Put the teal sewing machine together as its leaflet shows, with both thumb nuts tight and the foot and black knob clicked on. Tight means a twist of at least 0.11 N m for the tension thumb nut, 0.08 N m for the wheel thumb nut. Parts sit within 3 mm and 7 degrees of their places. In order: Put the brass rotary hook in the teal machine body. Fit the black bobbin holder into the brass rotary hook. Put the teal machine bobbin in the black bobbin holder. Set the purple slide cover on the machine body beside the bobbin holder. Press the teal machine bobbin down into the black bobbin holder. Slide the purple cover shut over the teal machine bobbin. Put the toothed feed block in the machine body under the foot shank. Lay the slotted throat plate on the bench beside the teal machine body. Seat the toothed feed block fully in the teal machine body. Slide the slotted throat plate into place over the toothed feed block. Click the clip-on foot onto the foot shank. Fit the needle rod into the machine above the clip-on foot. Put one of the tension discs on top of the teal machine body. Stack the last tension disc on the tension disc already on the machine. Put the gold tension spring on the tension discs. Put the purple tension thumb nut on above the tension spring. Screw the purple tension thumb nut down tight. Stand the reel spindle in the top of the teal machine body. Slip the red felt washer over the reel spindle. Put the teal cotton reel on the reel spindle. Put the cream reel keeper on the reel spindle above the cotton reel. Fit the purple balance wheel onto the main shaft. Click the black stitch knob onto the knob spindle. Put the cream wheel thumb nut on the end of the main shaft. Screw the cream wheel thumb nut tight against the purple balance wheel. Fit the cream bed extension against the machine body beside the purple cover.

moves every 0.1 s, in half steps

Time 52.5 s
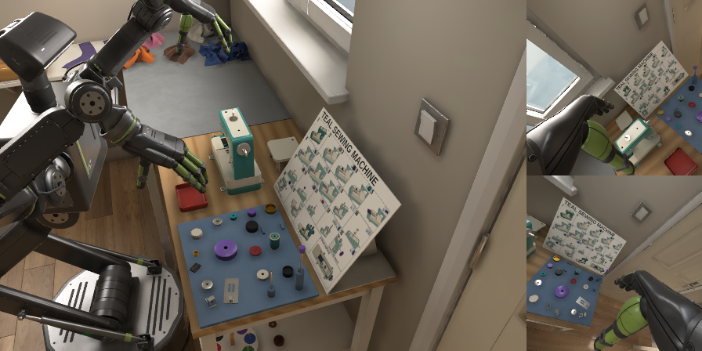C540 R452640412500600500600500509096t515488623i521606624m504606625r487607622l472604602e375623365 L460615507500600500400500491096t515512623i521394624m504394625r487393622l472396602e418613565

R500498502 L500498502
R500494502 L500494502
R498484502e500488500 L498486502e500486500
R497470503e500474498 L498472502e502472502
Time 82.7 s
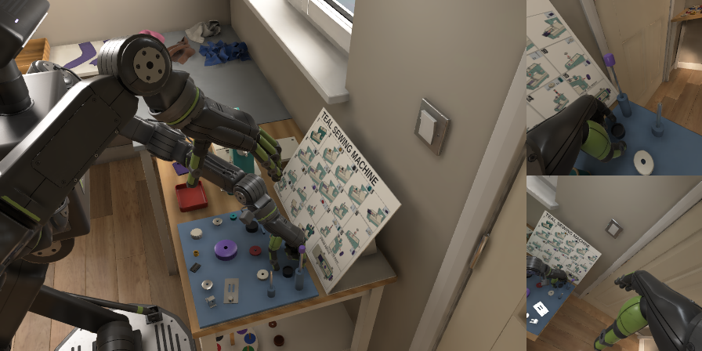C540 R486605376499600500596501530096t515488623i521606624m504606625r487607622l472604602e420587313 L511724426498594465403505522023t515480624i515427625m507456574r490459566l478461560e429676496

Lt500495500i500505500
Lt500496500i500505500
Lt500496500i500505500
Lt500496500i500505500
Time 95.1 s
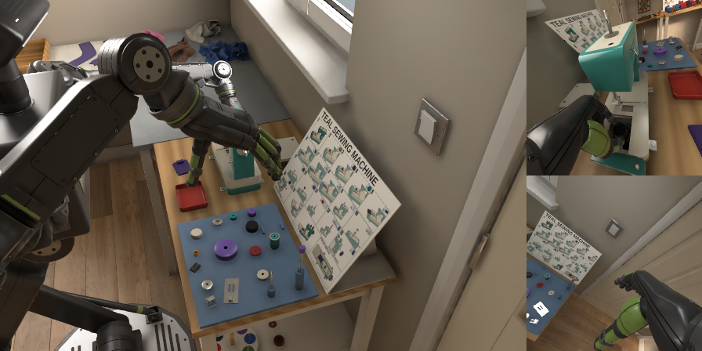C540 R486605376499600500596501530096t515488623i521606624m504606625r487607622l472604602e420587313 L468716555480594472424504565011t515472624i515436625m506455563r490457557l478458552e398657551

L500502500
L500502498
hold
L498500500
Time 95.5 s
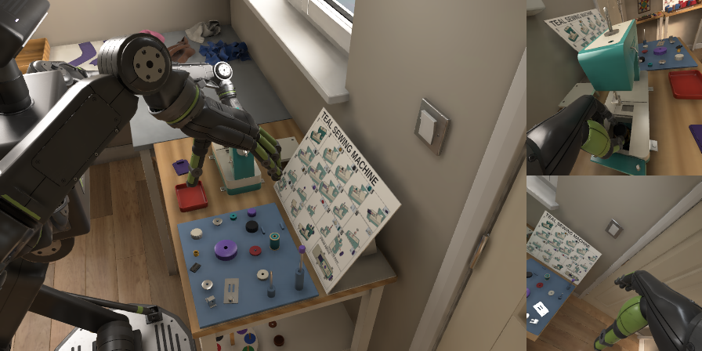C540 R486605376499600500596501530096t515488623i521606624m504606625r487607622l472604602e420587313 L468717555480594472424504565011t515472624i515436625m506455563r490457557l478458552e398657551

L498502500
hold
L500502500
Lt501490498i501509498r500500499
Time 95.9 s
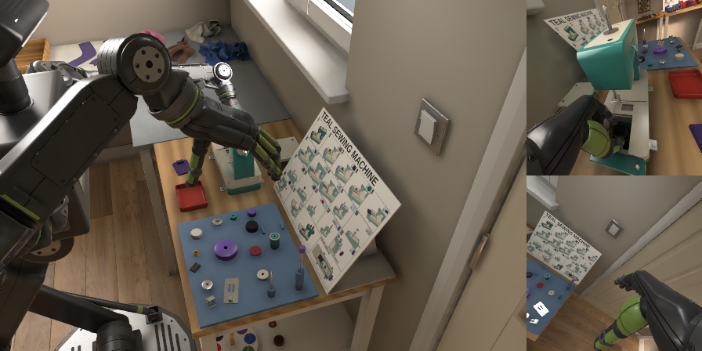C540 R485605376499600500596501530096t515488623i521606624m504606625r487607622l472604602e420587313 L468717555480594472424504565011t515472624i516437625m506455563r490457557l478458552e399657551

L498498500t501488497i501511497l500500499
Lt502487497
L500498500
hold
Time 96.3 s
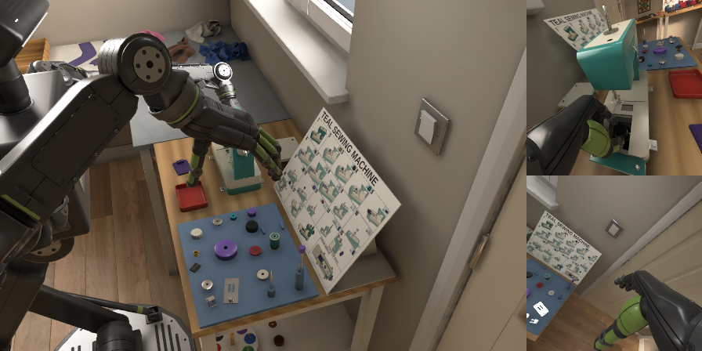C540 R486605376499600500596501530096t515488623i521606624m504606625r487607622l472604602e420587313 L468717555480594472424504565011t515472624i515437625m506455563r490457556l478458551e398657551

hold
hold
L498492500t501486496i502513496
L498486500t501484495i502515495
Lt501483495i502516495
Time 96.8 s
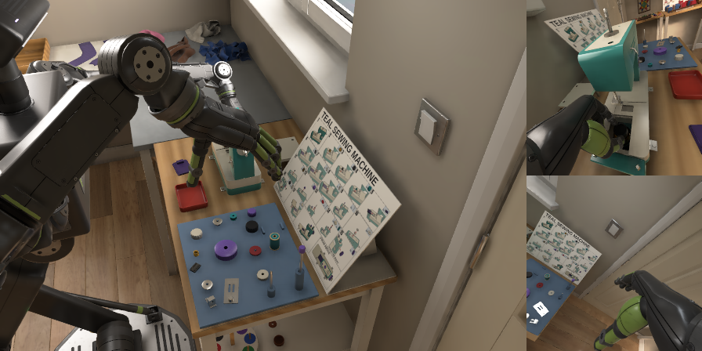C540 R486605376499600500596501530096t515488623i521606624m504606625r487607622l472604602e420587313 L468716555480594472424504565010t516471624i515437625m506455563r490457556l478458551e398657551

L498494498t501489497i502511497m500500499
Lt500493498i501507498
Lt500493499m501500500
Lm500500501
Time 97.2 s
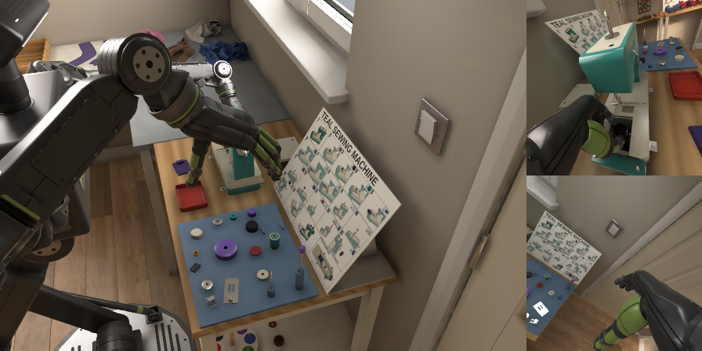C540 R486605376499600500596501530096t515488623i521606624m504606625r487607622l472604602e420587313 L468715555480594472424504565011t515472624i515436625m507455562r490457556l478458551e398657551

Ll500500501
hold
hold
L498500502498500502500
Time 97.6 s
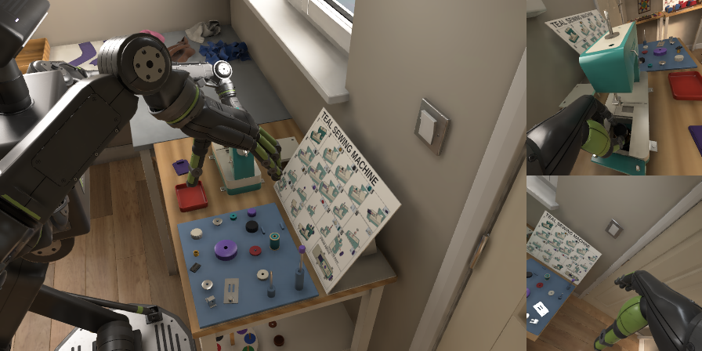C540 R486605376499600500596501530096t515488623i521606624m504606625r487607622l472604602e420587313 L468716555480594472424504565011t515472625i515436625m506455563r490457556l478458552e398657551

L501504504497500503500
L501504504497502503500
L500502502
L500502502t501490497i501509498
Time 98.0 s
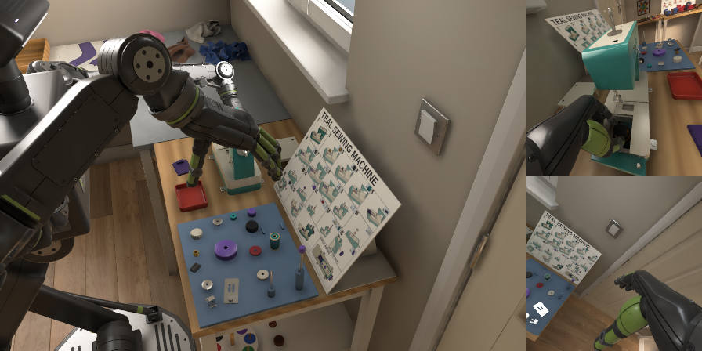C540 R486605376499600500596501530096t515488623i521606624m504606625r487607622l472604602e420587313 L468716555478593470425503566011t515472625i515436625m506455563r490457556l478458552e402657549

L498498500t501489497i501510498l501500500
Lt501488496i501510497
Lt501489497i502511497
L500498500l500500499
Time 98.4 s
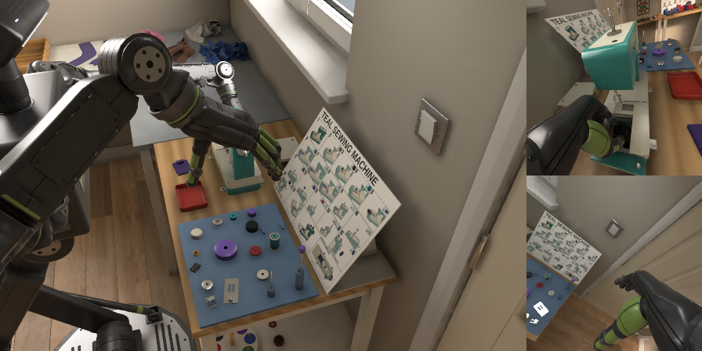C540 R486605376499600500596501530096t515488623i521606624m504606625r487607622l472604602e420587313 L468716555478593470425503566010t515471624i515436625m506455563r490457556l478458551e402657549

hold
hold
L498494500
L498490500
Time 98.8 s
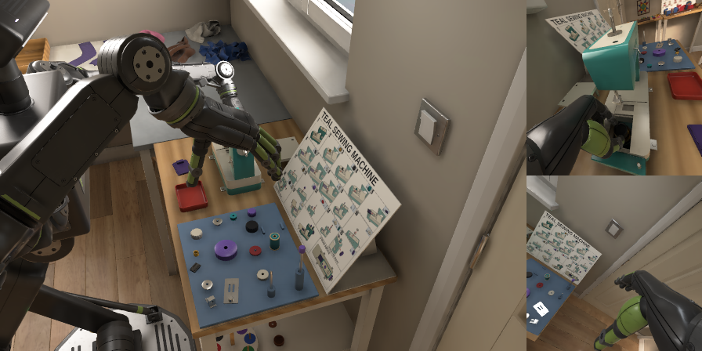C540 R486605376499600500596501530096t515488623i521606624m504606625r487607622l472604602e420587313 L468716555478593470425503566010t515471624i516436625m506455563r490457556l478458551e402657549

hold
Lt501493499i501507498
hold
Ll501500501
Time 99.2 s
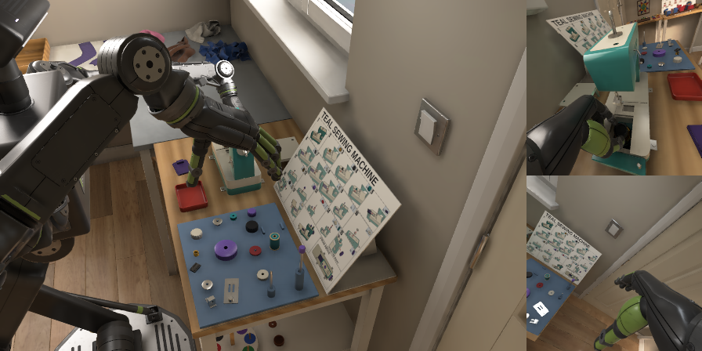C540 R486605376499600500596501530096t515488623i521606624m504606625r487607622l472604602e420587313 L468716555478593470425503566011t515472624i516436625m506455563r490457556l478458551e401656550

Lt501492498
hold
hold
hold
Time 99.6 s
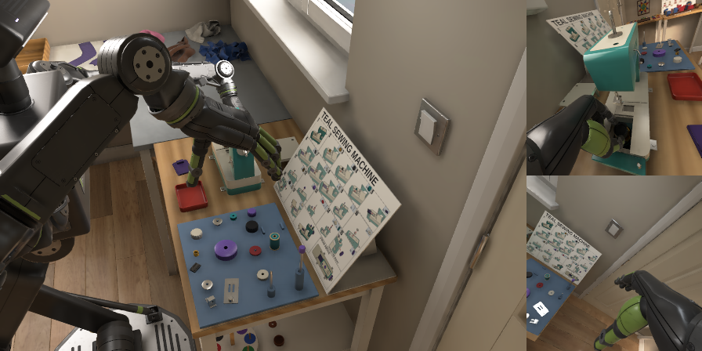C540 R486605376499600500596501530096t515488623i521606624m504606625r487607622l472604602e420587313 L468716555478593470425503566011t515472624i516436625m506455563r490457556l478458551e401656550

L496502499498500502500
L496504499
L498502500
L498500500
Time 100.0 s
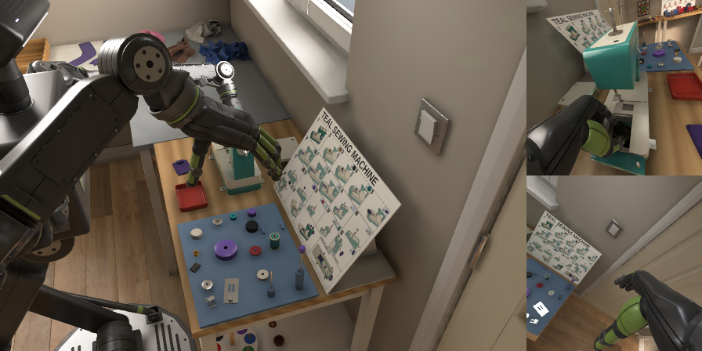C540 R486605376499600500596501530096t515488623i521606624m504606625r487607622l472604602e420587313 L468716556477592469425503566011t515472624i516436625m506455563r490457556l478458551e402657549

L498500500
L498502498
hold
L498500500
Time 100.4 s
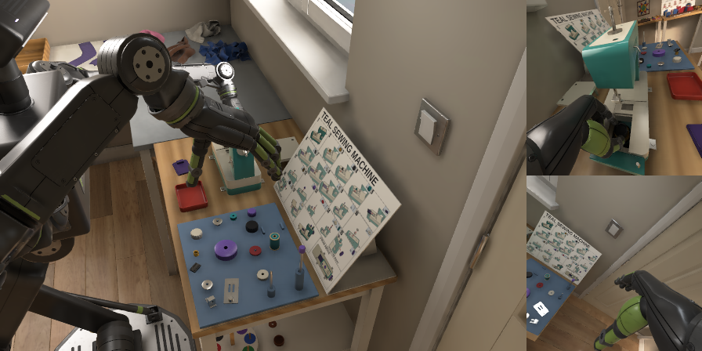C540 R486605376499600500596501530096t515488623i521606624m504606625r487607622l472604602e420587313 L468717555477592469425503566011t515472624i516436625m506455563r490457556l478458551e403657549

L498502500
hold
L500502500t501491498i500509498
L500502500t501489497i501510497
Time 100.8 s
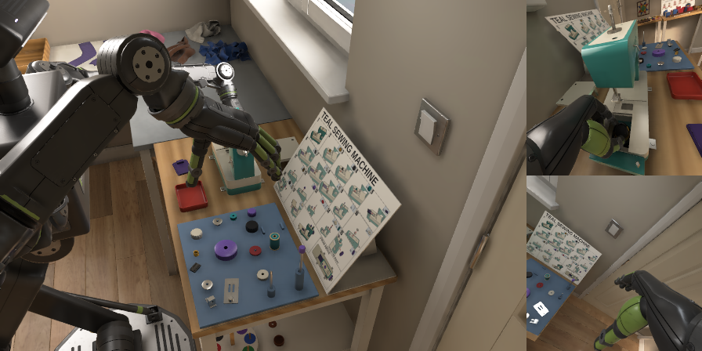C540 R485605376499600500596501530096t515488623i521606624m504606625r487607622l472604602e420587313 L468717555477592469425504566011t515472624i516437625m506455563r490457556l478458551e403657548

L498498500t501486496i501512496
hold
hold
Lm500500499
hold
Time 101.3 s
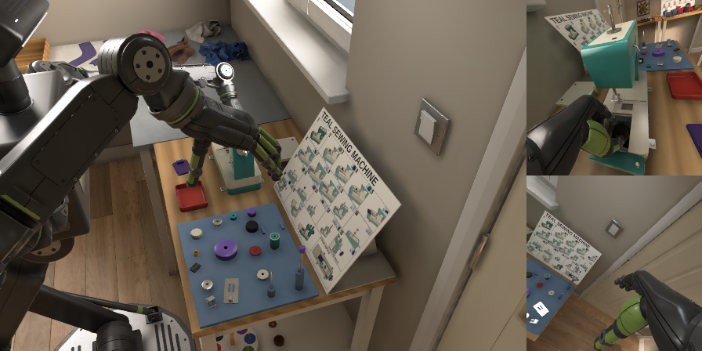C540 R486605376499600500596501530096t515488623i521606624m504606625r487607622l472604602e420587313 L468717555477592469425503566010t515471624i515437625m506455563r490457556l478458551e403657549

hold
L498490500t502485496i502514496
L498484500t502483495i502516495
L496488499
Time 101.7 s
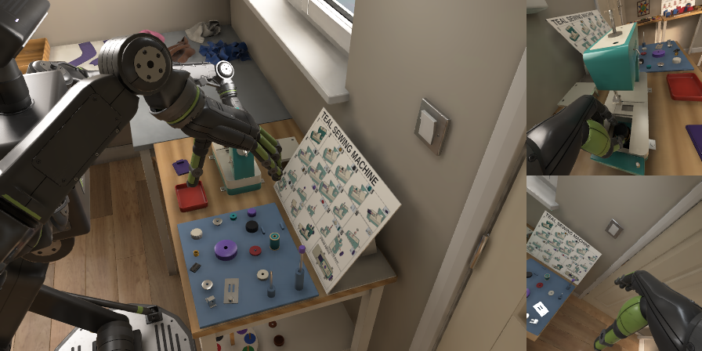C540 R486605376499600500596501530096t515488623i521606624m504606625r487607622l472604602e420587313 L468716555477592469425503566010t516471624i515437625m506455562r490457556l478458551e402657549

L497494497t501489497i502511497l500500499
L498496498498500500500t501493498i501507498
Lm500500501
L498498500t500493498l500500501
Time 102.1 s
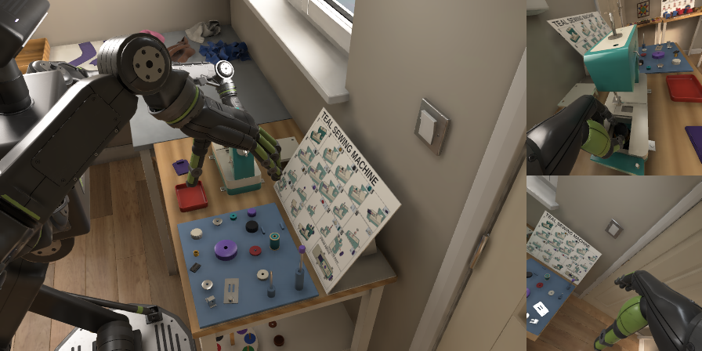C540 R486604376499600500596501530096t515488623i521606624m504606625r487607622l472604602e420587313 L468715555477592469425504566011t516472624i515436625m506455562r490457556l478458551e402657549

hold
hold
hold
L495482497
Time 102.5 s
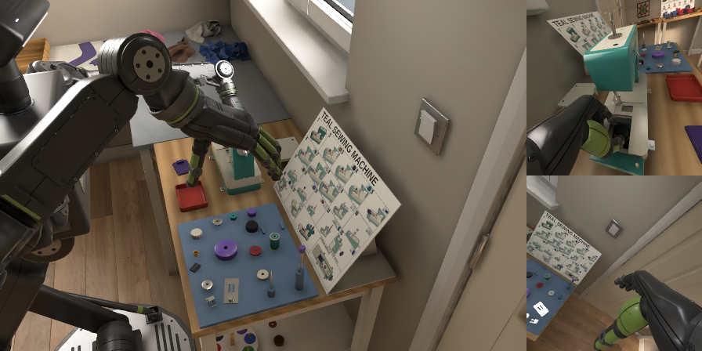C540 R486605376499600500596501530096t515488623i521606624m504606625r487607622l472604602e420587313 L467715555477592469425504566011t515472624i515436625m506455563r490457556l478458551e402657550

L491468496
L477470493
L466482489
L462494486
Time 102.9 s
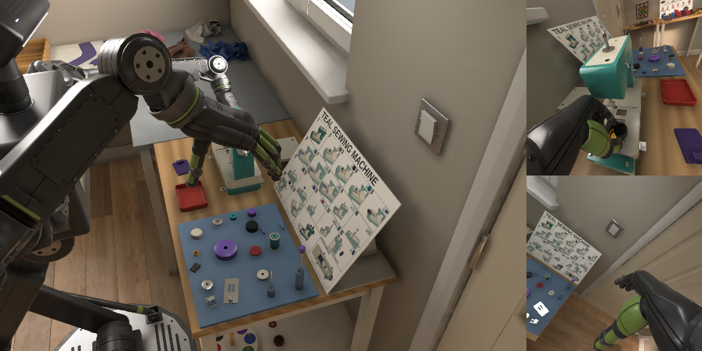C540 R486605376499600500596501530096t515488623i521606624m504606625r487607622l472604602e420587313 L463710554477592469425504566011t515472624i515436625m506455563r490457556l478458551e393656554

L468504487
L481504494
L492500498
hold
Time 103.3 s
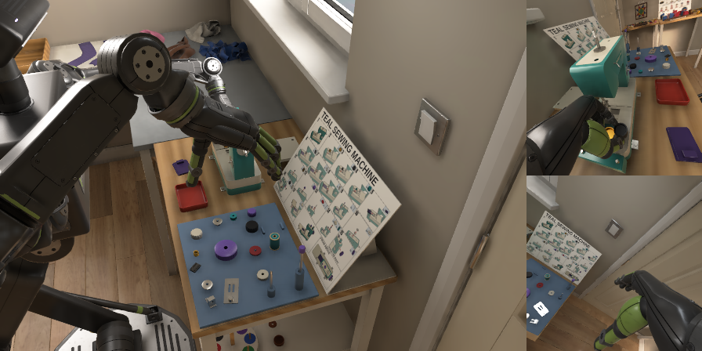C540 R486604376499600500596501530096t515488623i521606624m504606625r487607622l472604602e420587313 L459711552478592469425504566011t515472624i515436625m506455563r490457556l478458551e387657555

hold
hold
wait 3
L498502500
L498504500
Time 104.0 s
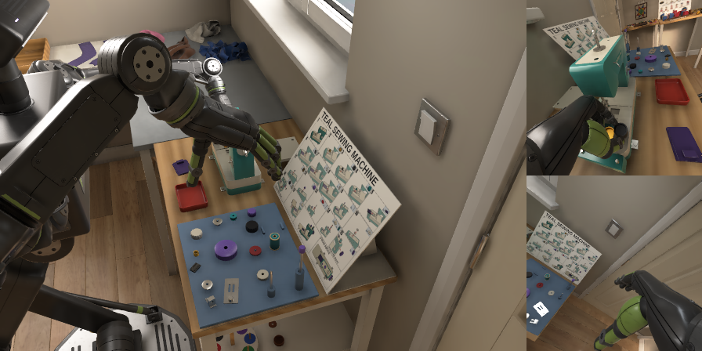C540 R486605376499600500596501530096t515488623i521606624m504606625r487607622l472604602e420587313 L459712552477592468425504566011t515472624i515436625m506455563r490457556l478458551e387657555

L498506500
hold
L498500498
hold
hold
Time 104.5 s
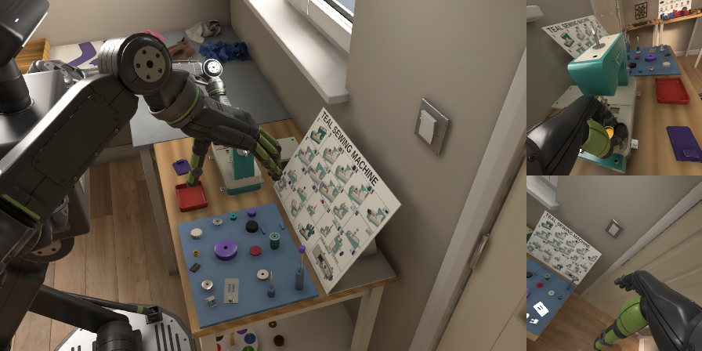C540 R486605376499600500596501530096t515488623i521606624m504606625r487607622l472604602e420587313 L459713552477592468425504566011t515472624i515436625m506455563r490457556l478458551e387657555

L498498500
Lt500496499i501504499
Lt500501500i500501500
Lt500502500i500498500
Lt500504500i500496500
Lt500510500i500488500m500500502r500501502l500500501
Lm500501505r500502505l501503503
Lm500500506r500501504l501501503
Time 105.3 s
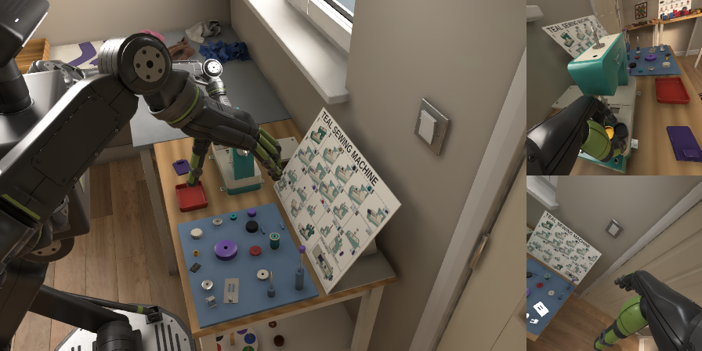C540 R486605376499600500596501530096t515488623i521606624m504606625r487607622l472604602e420587313 L459713552477592468425504566025t515480624i515426625m506456565r490458558l478459553e387657555

Lt500502500i500498500m500500506r500503504l501502505
Lm500500506r500502504l501501504
Lm500501505l500501504
L497498497l500500502
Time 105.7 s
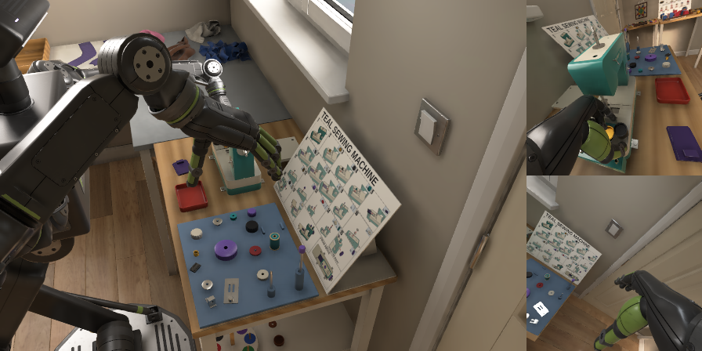C540 R486605376499600500596501530096t515488623i521606624m504606625r487607622l472604602e420587313 L459713552477592468425504566028t515483624i515424625m506456572r490460563l479461557e387657555

L493498494503500497500r500500502l500500502
L491498494505500495500
L491498494505500495500
L493498494503498497500r500499501
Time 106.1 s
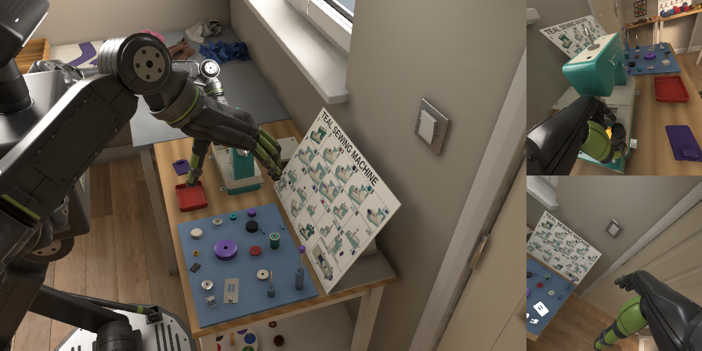C540 R486604376499600500596501530096t515488623i521606624m504606625r487607622l472604602e420587313 L457713551480594471425504566027t515483624i515424625m506457574r490460565l478461560e383657556

hold
hold
L498498500
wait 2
Lt500495500i500505500
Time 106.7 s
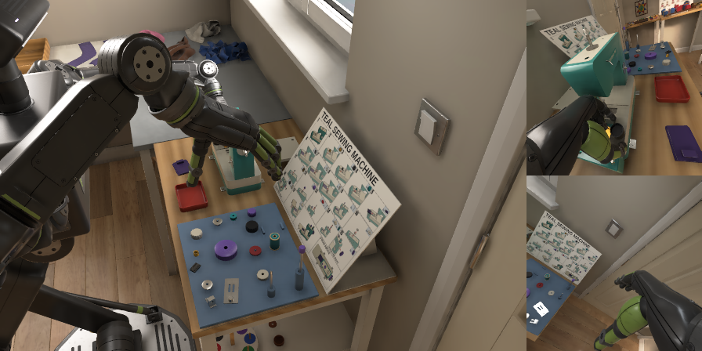C540 R486605376499600500596501530096t515488623i521606624m504606625r487607622l472604602e420587313 L457713551481594471424505565027t515483624i515424625m506457574r490460566l478461560e382657556

hold
Li500505500
Lt500496500i500505500
Li500505500
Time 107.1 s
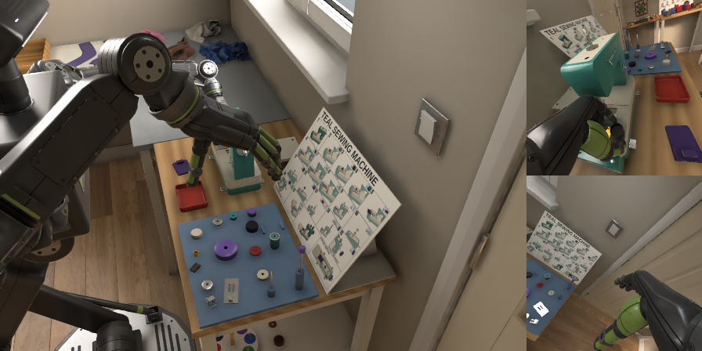C540 R486605376499600500596501530096t515488623i521606624m504606625r487607622l472604602e420587313 L457713551481594471424505565020t515478624i515429625m506457574r490460566l478461560e382657556

Lt500497500i500505500
Lt500496500i500505500
Li500505500
Lt500496500i500506500
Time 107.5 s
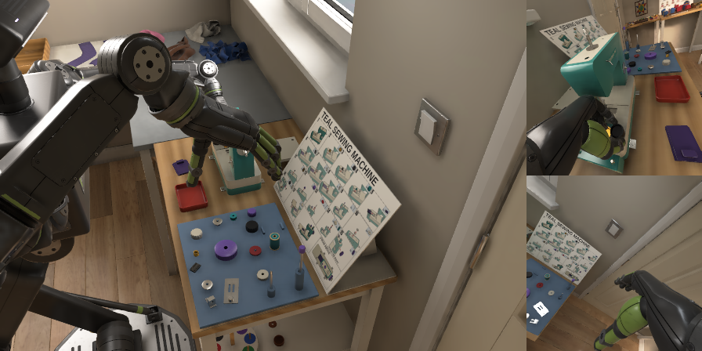C540 R486605376499600500596501530096t515488623i521606624m504606625r487607622l472604602e420587313 L457713551481594471424505565014t515474624i515434626m506457574r490460566l478461560e382657556

Lt500496499i500506498
Lt500490497i501511496m500500497r500500497l501500497
Lt501485496i502515495
Lt501484496i502513496m500500497r500500497
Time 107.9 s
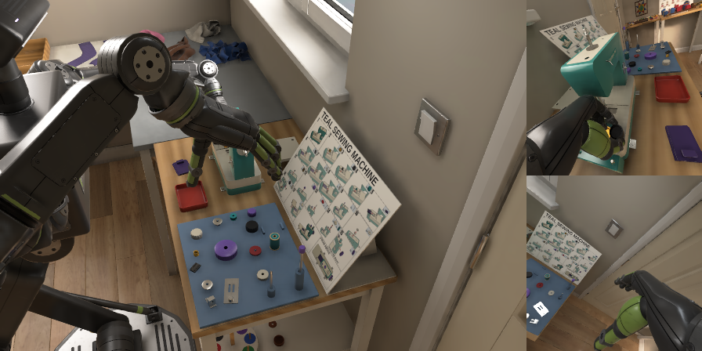C540 R486605376499600500596501530096t515488623i521606624m504606625r487607622l472604602e420587313 L457713551481594471424504565012t515474624i515437625m506457572r490460564l479461558e382657556

Lt501484496i502513496m500500497r500500497l501499497
Lm500500497r500500497
Lm500500497
Li502514496m500500497r500500497l500500498
L500496500
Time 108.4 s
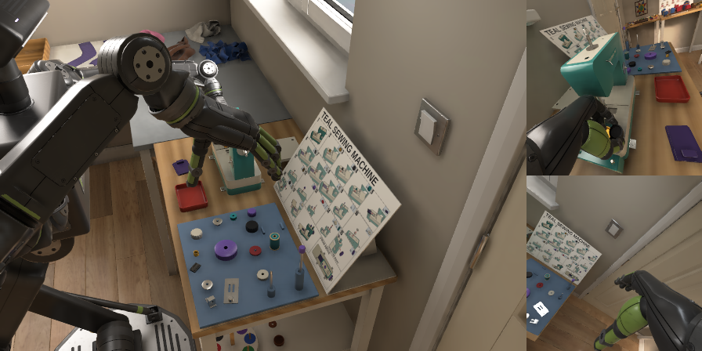C540 R486605376499600500596501530096t515488623i521606624m504606625r487607622l472604602e420587313 L457713551481594471424505565012t515473624i515437625m506456568r490460560l479460555e382657556

L510490502m500500497r500499497l500500498
L523486507
L537492510m500500497l500499498
L541500511
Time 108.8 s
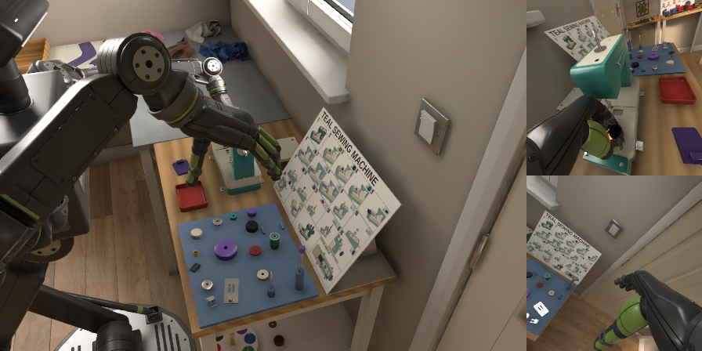C540 R485604376499600500596501530096t515488623i521606624m504606625r487607622l472604602e420587313 L461711552481594471424505565011t515473624i515437625m507456565r490459558l479460552e388657555

L531514509t502485496m500499498r499499499
L517524506
L506518501l500499499
Lr500499499
